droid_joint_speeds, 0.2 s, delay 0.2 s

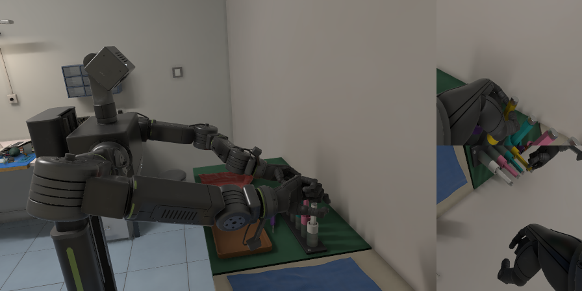R joints 8 109 -24 111 -52 -22 68, 560 -483 242, 84 -54 -4, 54 84 2, 13, tips 14 22 91, 14 57 92, 6 37 63, -8 34 55, -18 33 50. L joints 78 1 -88 82 11 -66 155, 618 -182 133, 49 -76 -43, -83 -55 3, 5, tips 15 -25 91, 15 -49 92, 5 -37 56, -8 -35 50, -18 -34 45. Torso joints 661. Base. Camera 288 -980 564, 11 94 -32, 99 -14 -7

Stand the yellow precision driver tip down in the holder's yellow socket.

[0.00, 0.00, 0.00, 0.00, 0.00, 0.00, 0.00, 0.84, 0.000, 0.000, 0.000, 0.000, 0.000, 0.000, 0.000, 0.000, 0.000, 0.000, 0.000, 0.000, 0.000, 0.000, 0.000, -0.02, 0.00, 0.02, 0.00, -0.01, 0.00, -0.02, 1.00, 0.000, 0.000, 0.000, 0.000, 0.000, 0.000, 0.000, 0.000, 0.000, 0.000, 0.000, 0.000, 0.000, 0.000, 0.000, 0.000, 0.000, 0.000, 0.00]
